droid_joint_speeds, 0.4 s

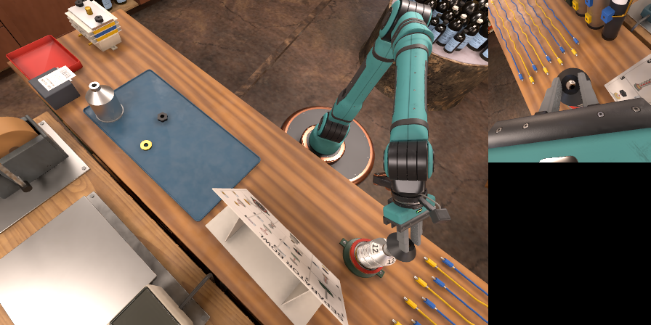R joints -40 -3 95 35 58 126, 509 520 253, 8 70 -71, 99 -11 0, 29. Base. Camera 961 377 874, -31 -35 -88, -84 53 8

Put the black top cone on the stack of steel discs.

[-0.01, 0.00, 0.02, -0.01, -0.01, 0.00, 0.83, 0.000, 0.000, 0.000]
